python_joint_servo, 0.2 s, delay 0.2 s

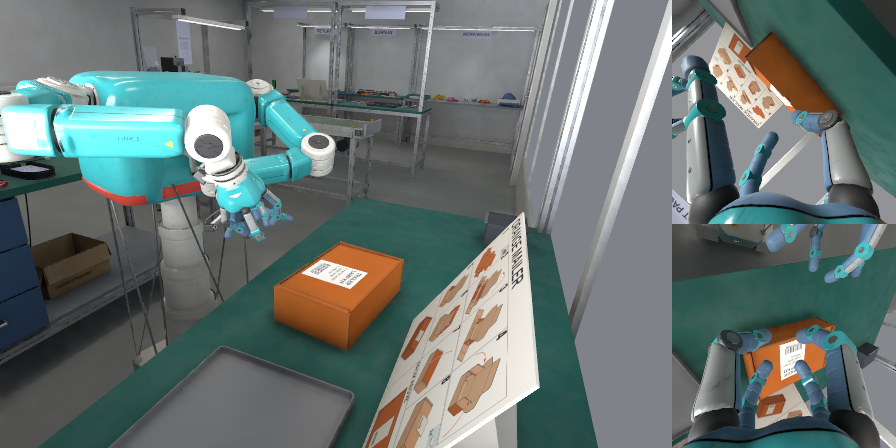R joints 80 56 -70 93 113 -67 -3, 491 -134 182, -5 50 -87, 63 68 36, 41, tips 0 -28 123, 27 0 123, 0 27 123, -28 0 123. L joints 72 9 -94 114 -2 -113 112, 398 -36 117, 93 -9 -35, -35 -5 -93, 24, tips 0 19 123, 91 0 113, 0 -18 123, -96 0 109. Torso joints 412. Base. Camera 1025 -616 475, -55 75 -37, 80 60 5
right.servo_j([1.393, 0.971, -1.225, 1.617, 1.967, -1.172, -0.046])
right.gripper.move(0.041)
right.move_thumb(0.000, -0.028, 0.123)
right.move_index(0.027, 0.000, 0.123)
right.move_middle(0.000, 0.027, 0.123)
right.move_ring(-0.028, 0.000, 0.123)
left.servo_j([1.261, 0.152, -1.633, 1.995, -0.030, -1.970, 1.959])
left.gripper.move(0.024)
left.move_thumb(0.000, 0.019, 0.123)
left.move_index(0.091, 0.000, 0.113)
left.move_middle(0.000, -0.018, 0.123)
left.move_ring(-0.096, 0.000, 0.109)
torso.move(0.412)
base.move(0.000, 0.000, 0.000)

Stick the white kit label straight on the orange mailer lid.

right.servo_j([1.393, 0.971, -1.225, 1.619, 1.967, -1.171, -0.044])
right.gripper.move(0.042)
left.servo_j([1.260, 0.152, -1.633, 1.996, -0.031, -1.971, 1.959])
left.move_index(0.094, 0.000, 0.110)
base.move(-0.006, 0.000, 0.000)
